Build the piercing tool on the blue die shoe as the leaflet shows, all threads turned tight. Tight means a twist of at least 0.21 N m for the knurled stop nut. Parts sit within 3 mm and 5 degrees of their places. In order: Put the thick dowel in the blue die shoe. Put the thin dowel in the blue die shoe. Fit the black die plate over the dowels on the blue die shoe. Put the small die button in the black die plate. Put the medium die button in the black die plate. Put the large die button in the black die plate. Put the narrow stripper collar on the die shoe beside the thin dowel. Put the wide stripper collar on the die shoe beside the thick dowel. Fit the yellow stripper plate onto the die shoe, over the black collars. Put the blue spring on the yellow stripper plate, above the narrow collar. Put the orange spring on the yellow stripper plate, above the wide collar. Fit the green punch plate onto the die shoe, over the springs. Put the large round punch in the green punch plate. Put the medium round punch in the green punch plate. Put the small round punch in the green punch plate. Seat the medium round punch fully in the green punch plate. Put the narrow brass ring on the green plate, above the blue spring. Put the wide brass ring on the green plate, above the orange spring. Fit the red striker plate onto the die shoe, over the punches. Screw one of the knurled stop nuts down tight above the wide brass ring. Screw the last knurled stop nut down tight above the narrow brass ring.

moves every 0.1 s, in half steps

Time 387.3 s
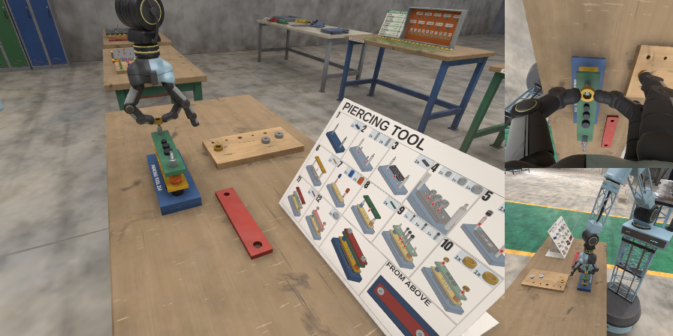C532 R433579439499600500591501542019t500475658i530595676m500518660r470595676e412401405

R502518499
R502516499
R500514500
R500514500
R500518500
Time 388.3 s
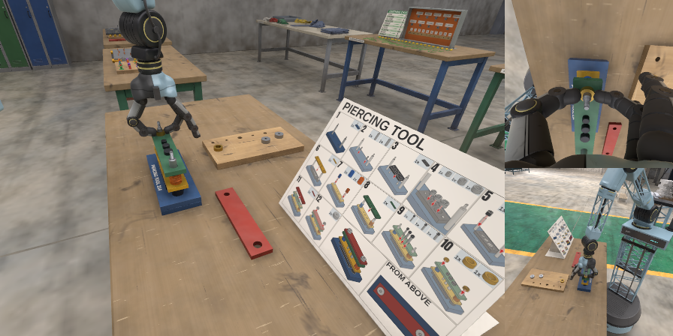C532 R433588439499600500591501542019t500475657i530595676m500518660r470595676e416408410

hold
R500502500500498500500t500503499i500499500m500496498
R500502500500494500500t500501500m500499500
R500500500500498500500t500499500i500501500m500501500
R500500500500504500500i500501500
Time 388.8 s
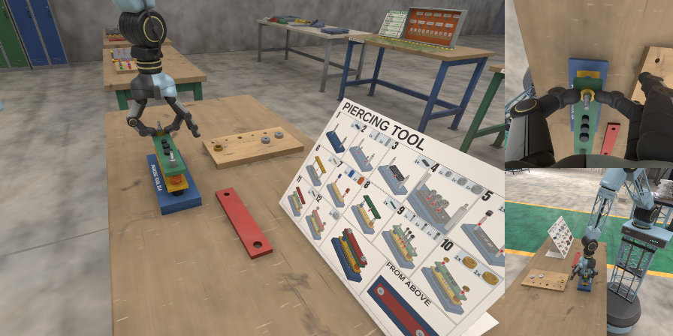C532 R433588439499600500590501543021t500474658i530596676m500519660r470595676e416408410

R500498500t500499500m500501500
R500496500t500499500m500501500
R500492500t500496500m500503500
R500488500t500492501i500509495m500509500r500510495
R500478500t500491501i500516491m500510500r500519489
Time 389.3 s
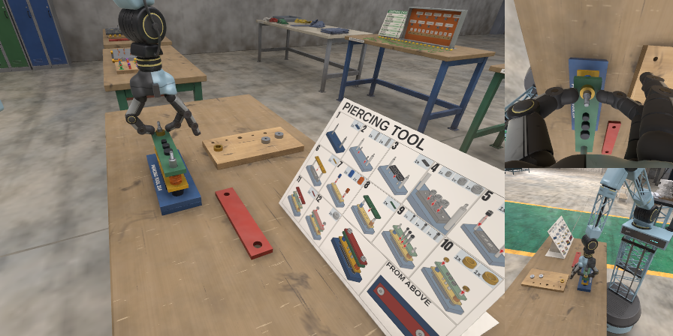C532 R433585439499600500591501542031t500470658i530599674m500524660r470599674e415407409

R502468499t500495500i500521487r500520488
R508454504t500499500i500519487r500519487
R519448508i500513490m500502500r500513491
R542454518i500508493r500508494
R565470528i500505496r500504496
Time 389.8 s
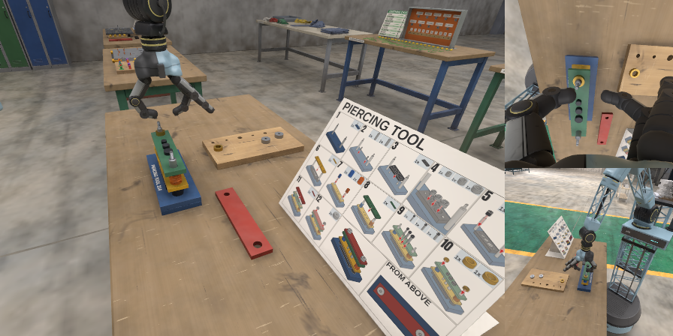C532 R440574442499600500591500542040t500467658i530622659m500530660r470623658e413399403

R582494535499500498500
R589518537500500497500r500504496
R587536537r500503497
R582546535500498497500r500503497
R573558532502498496500r500503497
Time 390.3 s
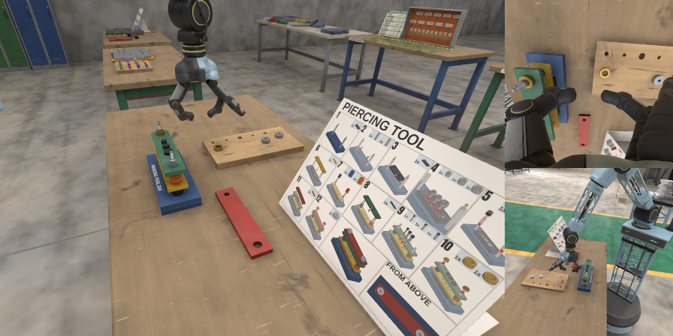C532 R463581452501600500591499542040t500467658i530625657m500530660r470619662e425410408

R559568528r500503497
R543570520r500503497
R529566511
R514556505503500498500r500503497
R504546502
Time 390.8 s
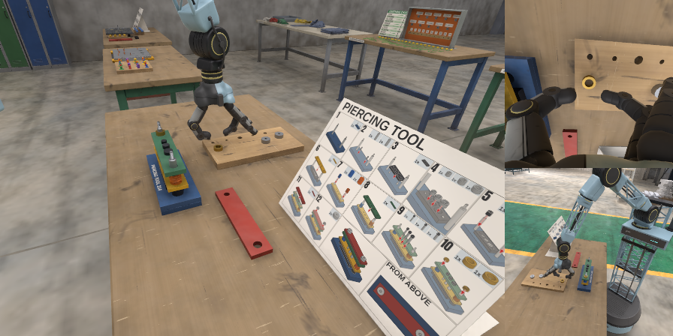C532 R472599456502600501591498542040t500467658i530625657m500530660r470616664e435426415

R501532502r500505496
R500520500
R500508500
Rr500505496
Rr500504496
hold
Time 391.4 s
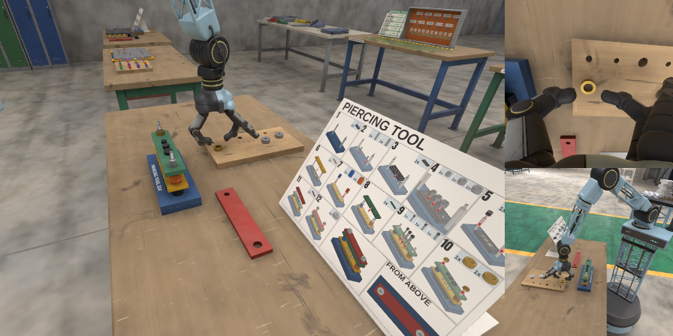C532 R472603456502600501590497542040t500467658i530625657m500530660r470622660e436430417

Rr500504496
Rr500503497
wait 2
R498508501r500503497
R498518501497500500500
R500522500r500503497
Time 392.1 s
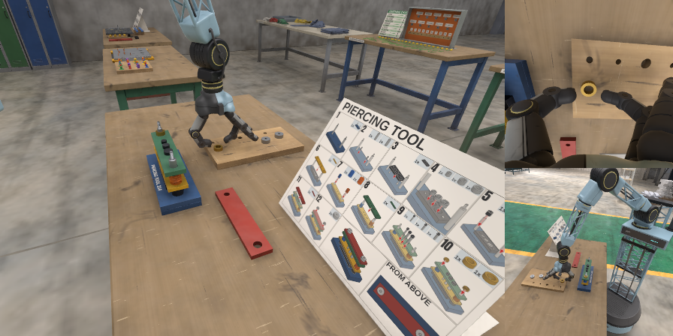C532 R472605456502600500590498543040t500467658i530624657m500530660r470619662e436432418

R500518500r500503497
R500514500r500503497
R500512500r500507494
R500510500
R500508500r500507494
